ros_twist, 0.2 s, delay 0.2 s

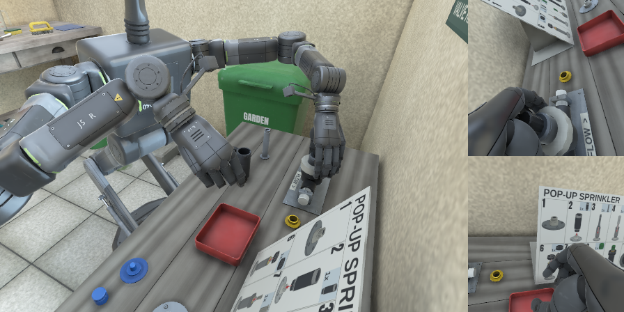R 519 -135 187, 11 40 -91, 97 -26 1, 22, tips 15 21 124, 15 72 126, 7 44 74, -10 41 66, -21 39 60. L 577 150 83, 0 0 -100, -61 79 0, 79, tips 16 0 124, 21 -94 125, 4 -94 125, -13 -94 122, -27 -93 108. Base. Camera 769 -434 511, -52 63 -58, 76 65 2

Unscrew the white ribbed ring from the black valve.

right_twist: {linear: {x: 0.000, y: 0.002, z: 0.000}, angular: {x: 0.00, y: 0.00, z: 0.00}}
right_gripper: {position: 0.023}
right_thumb: {thumb_x: 0.000, thumb_y: 0.000, thumb_z: 0.000}
right_index: {index_x: 0.000, index_y: 0.000, index_z: 0.000}
right_middle: {middle_x: 0.000, middle_y: 0.000, middle_z: 0.000}
right_ring: {ring_x: 0.000, ring_y: 0.000, ring_z: 0.000}
right_little: {little_x: 0.000, little_y: 0.000, little_z: 0.000}
left_twist: {linear: {x: -0.002, y: 0.003, z: 0.000}, angular: {x: 0.00, y: -0.03, z: -1.91}}
left_gripper: {position: 0.078}
left_thumb: {thumb_x: 0.000, thumb_y: 0.000, thumb_z: 0.000}
left_index: {index_x: 0.000, index_y: 0.000, index_z: 0.000}
left_middle: {middle_x: 0.000, middle_y: 0.000, middle_z: 0.000}
left_ring: {ring_x: 0.000, ring_y: 0.000, ring_z: 0.000}
left_little: {little_x: 0.000, little_y: 0.000, little_z: 0.000}
cmd_vel: {linear: {x: 0.000, y: 0.000}, angular: {z: 0.00}}
